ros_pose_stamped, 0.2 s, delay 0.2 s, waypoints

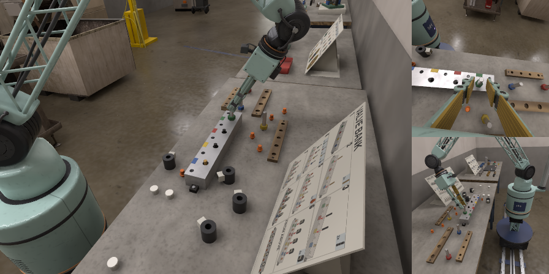R 550 -471 132, 8 50 -86, 100 -4 7, 38. Base. Camera -244 -726 582, 73 36 -59, 40 -92 -7
pose: {position: {x: 0.5498, y: -0.4706, z: 0.1321}, orientation: {x: -0.692, y: -0.673, z: -0.209, w: 0.156}}
gripper: {position: 0.0380}
base: {forward: 0.0000, left: 0.0000, turn_left: 0.000}

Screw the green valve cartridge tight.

pose: {position: {x: 0.5498, y: -0.4692, z: 0.1501}, orientation: {x: -0.622, y: -0.764, z: -0.148, w: 0.086}}
base: {forward: 0.0004, left: -0.0002, turn_left: 0.000}
